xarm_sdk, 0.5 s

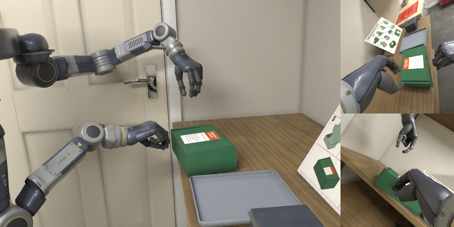R 474 112 870, 63 23 -74, 70 26 67, 0, tips 15 43 123, 24 51 125, 6 51 125, -10 40 60, -21 40 55. L 574 211 1017, 5 -8 -100, -57 81 -9, 31, tips 15 -24 124, 24 -70 125, 6 -70 126, -10 -40 66, -21 -39 60. Base. Camera 472 -860 1247, 3 96 -27, 100 -5 -6
right.set_servo_cartesian([473.6, 112.0, 870.2, 138.0, 0.1, 110.4])
right.set_gripper_position(0)
right.move_thumb(15.0, 43.1, 123.4)
right.move_index(23.8, 51.2, 125.2)
right.move_middle(5.9, 51.5, 124.6)
right.move_ring(-9.6, 40.0, 60.4)
right.move_little(-20.8, 40.1, 54.7)
left.set_servo_cartesian([573.7, 211.1, 1016.6, -174.7, 0.0, -144.9])
left.set_gripper_position(272)
left.move_thumb(14.9, -24.0, 124.4)
left.move_index(23.8, -69.7, 125.5)
left.move_middle(6.3, -69.6, 125.6)
left.move_ring(-9.7, -40.2, 65.6)
left.move_little(-21.2, -39.3, 59.5)
base.move(0.0, 0.0, 0.0)

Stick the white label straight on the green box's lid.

right.set_servo_cartesian([495.5, 131.8, 858.8, 138.0, 0.1, 110.4])
right.move_thumb(15.0, 45.0, 122.2)
right.move_index(23.9, 50.1, 125.2)
right.move_middle(5.9, 51.2, 124.3)
right.move_ring(-10.5, 41.2, 60.3)
right.move_little(-21.1, 40.2, 54.7)
left.set_servo_cartesian([573.6, 211.0, 1016.6, -174.7, 0.0, -144.9])
left.set_gripper_position(274)
left.move_thumb(14.8, -24.1, 124.5)
left.move_index(24.5, -69.2, 125.7)
left.move_middle(6.3, -70.2, 125.6)
left.move_little(-21.0, -39.3, 59.6)
base.move(0.1, 0.0, 0.0)
